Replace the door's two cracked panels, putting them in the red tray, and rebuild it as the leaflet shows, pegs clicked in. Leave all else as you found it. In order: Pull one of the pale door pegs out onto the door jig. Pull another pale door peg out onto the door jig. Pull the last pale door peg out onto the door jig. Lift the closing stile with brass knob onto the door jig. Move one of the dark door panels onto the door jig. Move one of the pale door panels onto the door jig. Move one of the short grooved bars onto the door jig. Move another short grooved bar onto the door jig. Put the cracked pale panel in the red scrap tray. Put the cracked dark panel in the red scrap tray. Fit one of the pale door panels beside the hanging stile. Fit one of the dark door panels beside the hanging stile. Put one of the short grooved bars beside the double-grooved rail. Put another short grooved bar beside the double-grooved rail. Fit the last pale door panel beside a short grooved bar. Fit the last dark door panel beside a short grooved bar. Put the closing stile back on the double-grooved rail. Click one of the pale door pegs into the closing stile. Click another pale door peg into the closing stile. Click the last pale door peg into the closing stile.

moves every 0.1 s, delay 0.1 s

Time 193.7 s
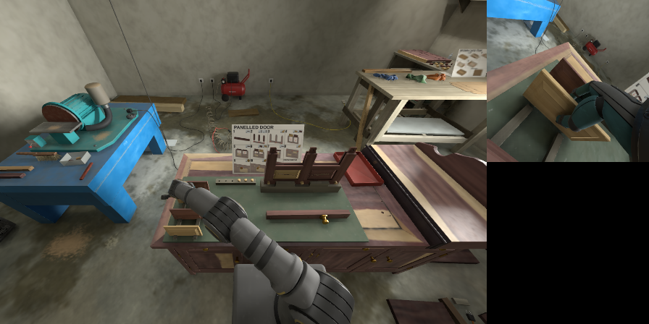C545 R433682370499600493499507600011t513527604i519551603m504551602e488598299 E500545

hold
hold
hold
hold
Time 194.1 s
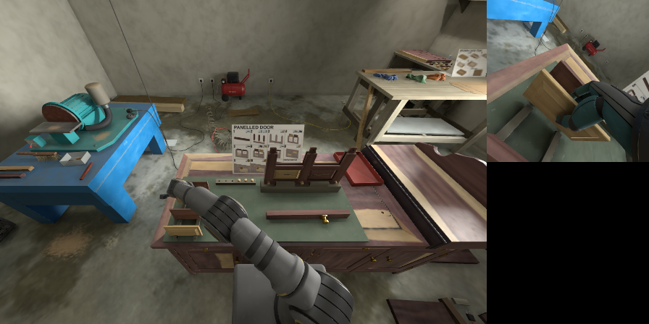C545 R433679369499600494500506600011t513527604i519551603m504551602e488596298 E500545

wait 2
R500500503
R500501506
R501504506
R501506503
R501507501
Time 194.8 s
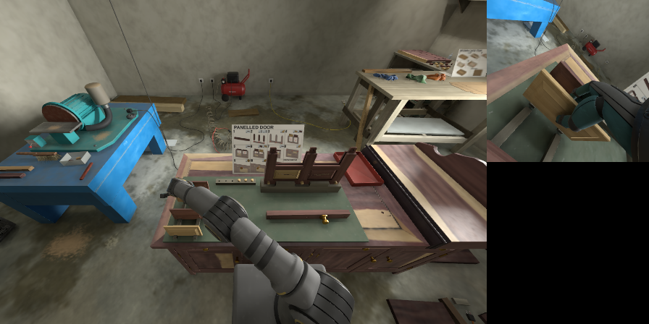C545 R433680370499600493499507600011t513527604i519551603m504551602e488598299 E500545

R501508500
R501508500
R501508500
hold
